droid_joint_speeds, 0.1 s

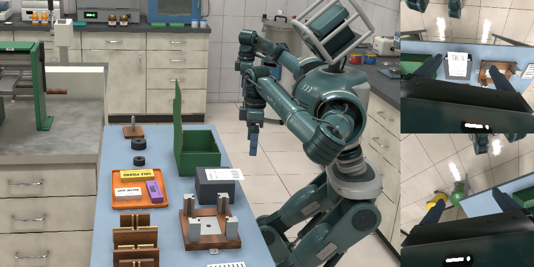R joints 99 73 -69 129 -69 111 -120, 311 -288 1038, 0 0 -100, 0 100 0, 110. L joints 110 74 -80 128 113 -109 59, 309 292 1045, 0 0 -100, 0 100 0, 110. Torso joints 335. Base. Camera 427 1749 1656, 2 -93 -37, -100 -4 4

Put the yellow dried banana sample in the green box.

[0.00, 0.01, 0.00, 0.00, 0.00, 0.00, -0.01, 0.00, 0.00, -0.01, 0.00, 0.00, 0.00, 0.00, 0.01, 0.00, 0.000, 0.074, 0.121, -0.19]
